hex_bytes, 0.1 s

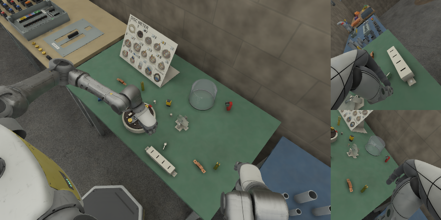R 250 731 170, 0 100 0, 23 0 97, 54, tips 11 2 134, 16 99 135, 7 47 80, -11 43 71. L -83 943 465, 2 100 -2, -74 2 68, 0, tips 17 -43 133, 18 -59 135, 7 -47 74, -11 -44 66. Base. Camera 1044, 0 84 54, 100 -1 0

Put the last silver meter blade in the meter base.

800800800800800800796800800800800800800800800800800800800800800800800800800FFF8037F080380181D7FD800800800800800800800800800
